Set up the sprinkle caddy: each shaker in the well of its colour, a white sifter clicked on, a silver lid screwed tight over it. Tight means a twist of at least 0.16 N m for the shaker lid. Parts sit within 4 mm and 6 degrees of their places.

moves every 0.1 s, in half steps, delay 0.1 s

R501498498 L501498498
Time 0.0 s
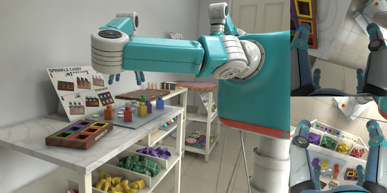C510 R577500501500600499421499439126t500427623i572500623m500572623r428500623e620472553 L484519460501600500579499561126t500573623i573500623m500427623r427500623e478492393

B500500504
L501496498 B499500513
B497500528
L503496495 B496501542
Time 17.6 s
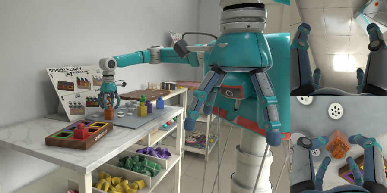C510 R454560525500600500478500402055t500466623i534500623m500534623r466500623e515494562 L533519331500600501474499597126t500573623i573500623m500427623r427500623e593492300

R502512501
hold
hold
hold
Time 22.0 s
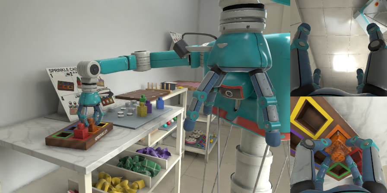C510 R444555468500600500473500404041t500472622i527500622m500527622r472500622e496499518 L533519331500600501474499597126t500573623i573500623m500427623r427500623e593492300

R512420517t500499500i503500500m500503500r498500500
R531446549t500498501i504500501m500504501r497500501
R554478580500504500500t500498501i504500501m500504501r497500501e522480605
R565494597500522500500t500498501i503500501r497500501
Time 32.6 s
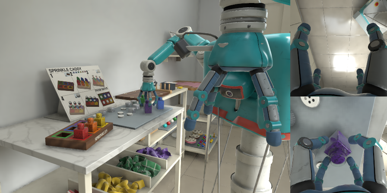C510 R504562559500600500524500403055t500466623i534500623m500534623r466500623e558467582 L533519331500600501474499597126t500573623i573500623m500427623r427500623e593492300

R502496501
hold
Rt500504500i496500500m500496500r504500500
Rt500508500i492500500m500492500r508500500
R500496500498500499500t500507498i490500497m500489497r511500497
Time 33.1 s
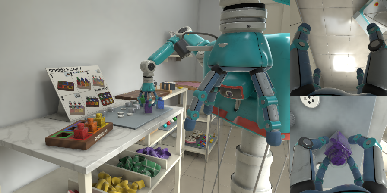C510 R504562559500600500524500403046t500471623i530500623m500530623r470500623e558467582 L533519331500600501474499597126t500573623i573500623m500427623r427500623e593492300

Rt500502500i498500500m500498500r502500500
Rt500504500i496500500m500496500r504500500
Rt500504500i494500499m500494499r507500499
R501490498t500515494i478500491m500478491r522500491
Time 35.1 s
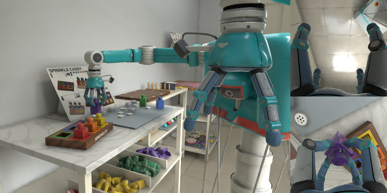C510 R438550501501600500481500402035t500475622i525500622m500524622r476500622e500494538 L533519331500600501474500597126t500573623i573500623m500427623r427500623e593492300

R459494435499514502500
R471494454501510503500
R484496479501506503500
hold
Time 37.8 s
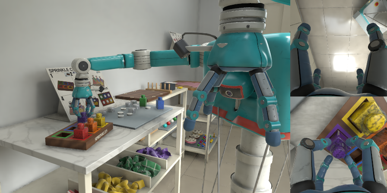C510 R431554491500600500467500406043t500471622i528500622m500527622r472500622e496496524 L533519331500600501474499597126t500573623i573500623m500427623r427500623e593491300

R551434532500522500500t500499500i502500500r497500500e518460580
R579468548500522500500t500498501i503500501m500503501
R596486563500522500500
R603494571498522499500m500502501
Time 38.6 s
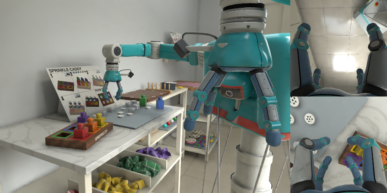C510 R467542515499600500436499423049t500469623i531500623m500531623r468500623e521483568 L533519331500600501474499597126t500573623i573500623m500427623r427500623e593491300

R596498590499524497500
R591498595498524499500
R590498598500526500500
R587496599501526498500
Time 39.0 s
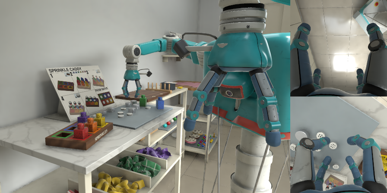C510 R490543537499600500421499438049t500469623i531500623m500531623r468500624e546473580 L533519331500600501474499597126t500573623i573500623m500427623r427500623e593492300

R582496601499524497500
R578498604499524497500e614450505
R574498606501524498500e604456494
R569498608500524500500e594460486
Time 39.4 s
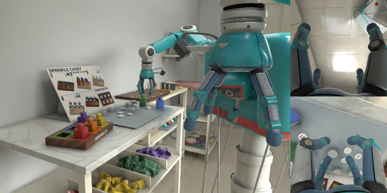C510 R506543556500600499412500452049t500469623i531500623m500531623r468500624e571461581 L533519331500600501474499597126t500573623i573500623m500427623r427500623e593492300

R565500606500526500500e578468483
R555504597500526500500
R541510579501522498500
R528516556501518498500
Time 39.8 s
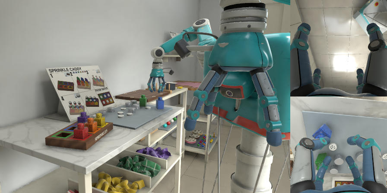C510 R520544578499600500405499469049t500469623i531500623m500531623r468500624e584456578 L534519331500600501474499597126t500573623i573500623m500427623r427500623e593492300

R517514533501512498500
R507504513500506500500
R501498503
hold
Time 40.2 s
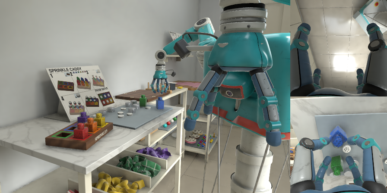C510 R523546584500600499403500477049t500469623i531500623m500531623r468500624e584456578 L533519331500600501474499597126t500573623i573500623m500427623r427500623e593492300

hold
hold
R503526499500498500500t500497500i503500500m500503500r498500500
R502554501500496500500
R502560501
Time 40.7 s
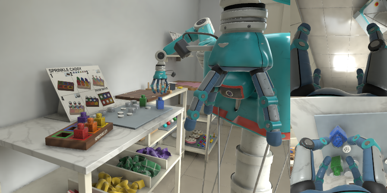C510 R523551584500600500403500475052t500468623i532500623m500533623r467500624e581457579 L534519331500600501474499597126t500573623i573500623m500427623r427500623e593492300

R502550501500498500500
R503532499
R502520501
hold
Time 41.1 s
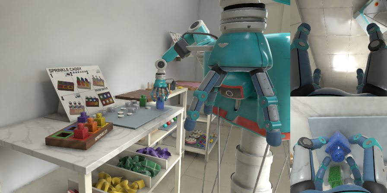C510 R523561584500600500403500474055t500466623i534500623m500534623r466500624e576459580 L533519331500600501474499597126t500573623i573500623m500427623r427500623e593492300

R500500500
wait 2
Rt500504500i496500500m500495500r505500500
R502494501t500510500i490500500m500489500r506500500
R502496501t500505500i493500500m500495500
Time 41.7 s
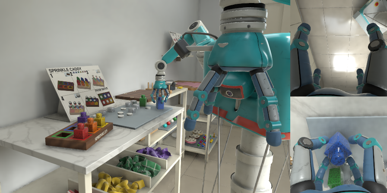C510 R523562584500600500403500474048t500469623i531500623m500531623r469500624e576459580 L533519331500600501474499597126t500573623i573500623m500427623r427500623e593492300

Rt500505500i495500500m500494500r506500500
R500496500m500498499r503500499
R498490499t500512496i485500494m500483494r516500494
R494472495502504501500t500520490i472500485m500472485r528500485
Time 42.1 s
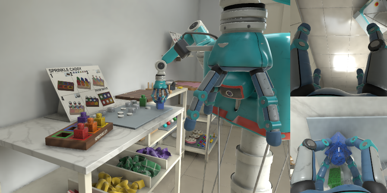C510 R523561584500600500403500474040t500473623i527500623m500527623r473500623e576459580 L533519331500600501474499597126t500573623i573500623m500427623r427500623e593492300

R487454487502508501500t500518492i476500488m500475488r525500488
R467448468500512500500t500516493i479500490m500477489r522500490
R447454449500516500500t500517492i477500489m500475488r524500488
R431468432500518500500t500519490i474500486m500472485r527500486
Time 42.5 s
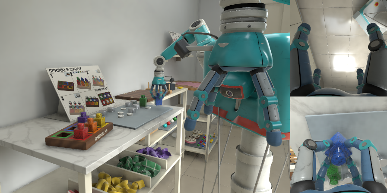C510 R516552578500600500401500483036t500475623i524500622m500525622r475500622e576458580 L534519331500600501474499597126t500573623i573500623m500427623r427500623e593492300

R426482421500518500500t500521489i471500484m500470483r530500484
R427490414500516500500
R430494412500516500500
R433496406500518500500m500469483
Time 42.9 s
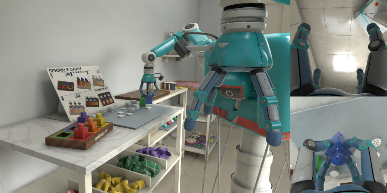C510 R499550560500600500400500496036t500476622i524500622m500525622r475500622e560466582 L533519331500600501474499597126t500573623i573500623m500427623r427500623e593492300

R438496404502518501500
R442496402501516503500
R446496402499516502500
R452496398500518500500e411540464
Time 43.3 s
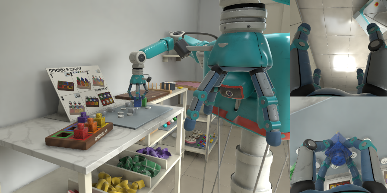C510 R485550538500600500400500508036t500476622i524500622m500525622r475500622e541477579 L533519331500600501474499597126t500573623i573500623m500427623r427500623e593492300

R458496396500518500500
R463494403499516502500
R472496417499516502500
R480496437499514502500
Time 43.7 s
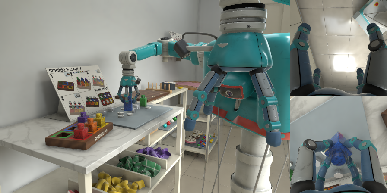C510 R477550520500600500402500520036t500476622i524500622m500525622r475500622e524484570 L533519331500600501474499597126t500573623i573500623m500427623r427500623e593492300

R488496452500512500500
R495496475
R499496493
hold
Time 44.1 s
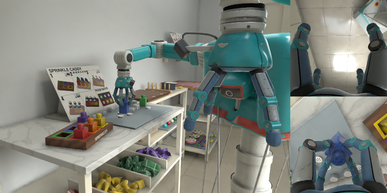C510 R474550511500600500404500527036t500476622i524500622m500525622r475500622e520486566 L533519331500600501474499597126t500573623i573500623m500427623r427500623e593492300

hold
hold
hold
hold
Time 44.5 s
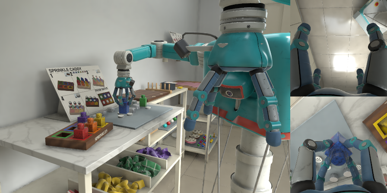C510 R474550511500600500404500526036t500476622i524500622m500525622r475500622e520486566 L533519331500600501474499597126t500573623i573500623m500427623r427500623e593492300

R504496502
hold
hold
hold
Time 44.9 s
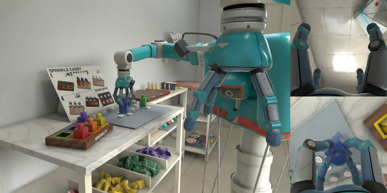C510 R474550512500600500404500526036t500476622i524500622m500525622r475500622e520486567 L533519331500600501474499597126t500573623i573500623m500427623r427500623e593492300

B504500500
B517500500
B532500500
B542500501
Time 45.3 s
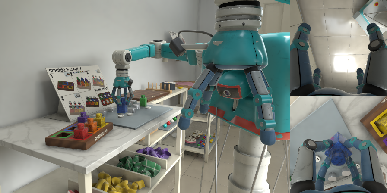C510 R468550510500600500404500526036t500476622i524500622m500525622r475500622e513486565 L527518329500600501474499597126t500573623i573500623m500427623r427500623e585492298

B544500501
B539500501
B526500501
hold
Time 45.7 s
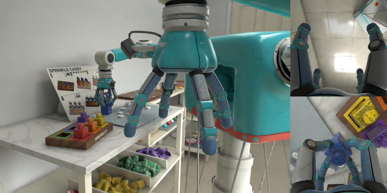C510 R451550505501600500404501526036t500476622i524500622m500525622r475500622e498486560 L510519324501600501474499597126t500573623i573500623m500427623r427500623e571492294

hold
R505494503
hold
hold
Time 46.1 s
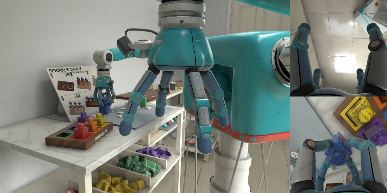C510 R451550505500600500404500526036t500476622i524500622m500525622r475500622e497486560 L510519324500600501474499597126t500573623i573500623m500427623r427500623e570492293

hold
hold
hold
hold
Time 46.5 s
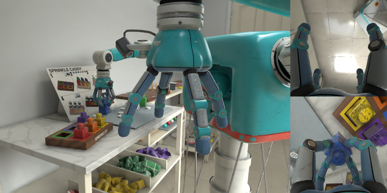C510 R451550505500600500404500526036t500476622i524500622m500525622r475500622e497486560 L510519325500600501474499597126t500573623i573500623m500427623r427500623e570492293

R497474496
R492452489
R478442467
R462446445
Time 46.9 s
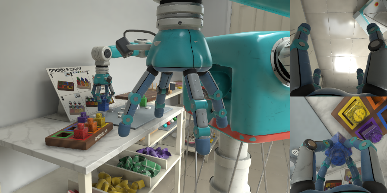C510 R449543502500600500404500526036t500476622i524500622m500525622r475500622e495484558 L511518325500600501474499597126t500573623i573500623m500427623r427500623e570492293

R446462429502500501500t500521489i472500485m499470483r529500485
R439480416
R437496411 L502498501
R440510414
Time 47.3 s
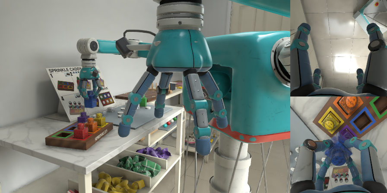C510 R434539483501600500403501526036t500476622i524500622m500525622r475500622e481487540 L511519325500600501474499596126t500573623i573500623m500427623r427500623e570492293

R450528430
R461542447
R479546470e487520460
R493538487
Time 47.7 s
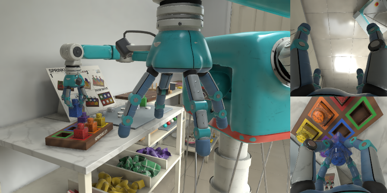C510 R426547473501600501404501526036t500476622i524500622m500525622r475500622e475492526 L511519324500600501474499596126t500573623i573500623m500427623r427500623e570491293

R499518497
hold
hold
hold
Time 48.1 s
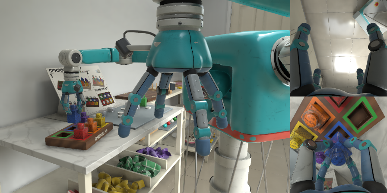C510 R426550473500600500404500526036t500476622i524500622m500525622r475500622e475493525 L511519325500600501474499596126t500573623i573500623m500427623r427500623e570491293

hold
hold
hold
R502494501
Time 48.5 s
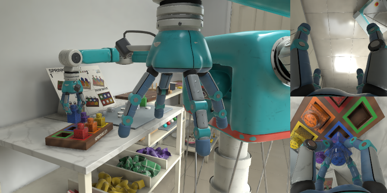C510 R426550473500600500404500526036t500476622i524500622m500525622r475500622e475493525 L511519325500600501474499596126t500573623i573500623m500427623r427500623e570491293

hold
hold
hold
R500516500i472501485m499470483r529501485
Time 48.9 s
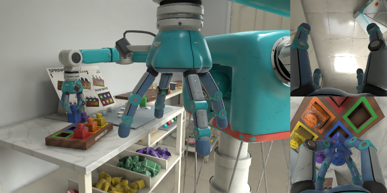C510 R426550473500600500404500526036t500476622i524500622m500525622r475500622e475493525 L511519325500600501474499596126t500573623i573500623m500427623r427500623e570491293

R499534497500502500500i472501485m499470483r529501485
R501538498i472501485m499470483r529501485
R502530501i472501485m499470483r529501485
R502526501499500502500i472501485m499470483r529501485 L502496501
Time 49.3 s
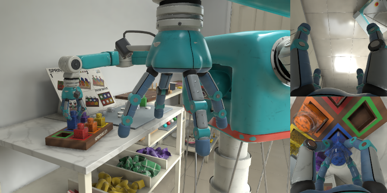C510 R426559472500600500404500527036t500476622i524500622m500525622r475500622e475497524 L511519325500600501474499596126t500573623i573500623m500427623r427500623e570491293

R502524501i472501485m499470483r529501485
R502518501i472501485m499469482r529501485
R502510501i472501485m499469482r529501485
R502504501i472501485m499469482r529501485
